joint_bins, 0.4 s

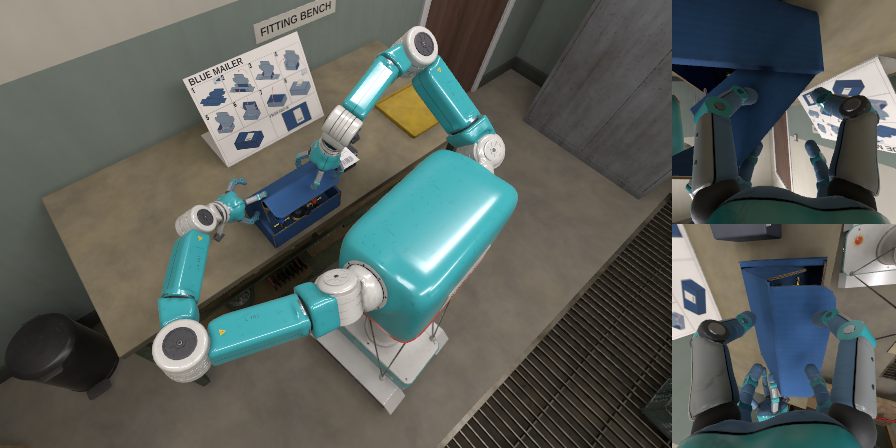R joints 127 28 -77 104 104 -83 -23, 349 51 1051, 34 5 -94, -56 81 -16, 80, tips 0 -47 124, 47 0 123, 0 47 123, -46 0 124. L joints 66 88 -60 116 -44 41 79, 450 214 980, 21 -80 -56, 65 55 -53, 81, tips 0 47 123, 45 0 123, 0 -47 123, -46 0 123. Torso joints 354. Base. Camera -107 496 1820, 33 -40 -85, -73 -69 3

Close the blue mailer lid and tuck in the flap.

136 105 124 101 135 117 117 163 128 128 128 128 128 128 128 128 128 128 128 128 128 128 128 128 128 128 128 160 128 128 128 129 128 127 128 129 127 128 128 128 128 128 128 128
